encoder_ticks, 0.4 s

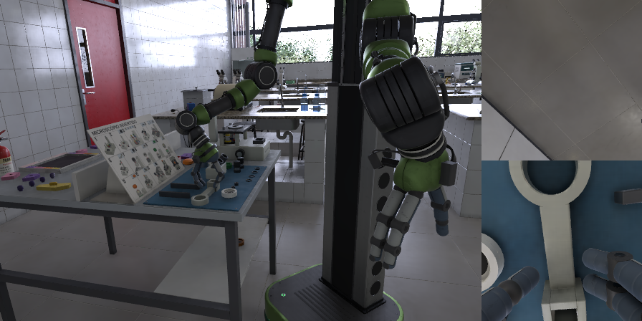R joints 3 10 61 27 -100 42, 447 -189 40, 0 -1 -100, 68 -73 0, 34, tips 0 -27 145, 12 25 147, -12 24 147. L joints 41 33 50 -27 -113 -45, 443 594 175, 0 0 -100, -100 0 0, 126, tips 0 75 145, 12 -74 147, -12 -74 147. Torso joints 819. Base. Camera 889 856 438, -47 -84 -27, -87 50 -4
2079,2163,2739,2354,905,2530,34,0,-27,145,12,25,147,-12,24,147,2512,2422,2616,1741,765,1540,126,0,75,145,12,-74,147,-12,-74,147,819,0,0,2048

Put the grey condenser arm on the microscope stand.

2079,2187,2660,2349,956,2504,19,0,-19,145,12,17,147,-12,15,147,2512,2422,2617,1741,765,1540,126,0,75,145,12,-74,147,-12,-74,147,819,0,0,2048
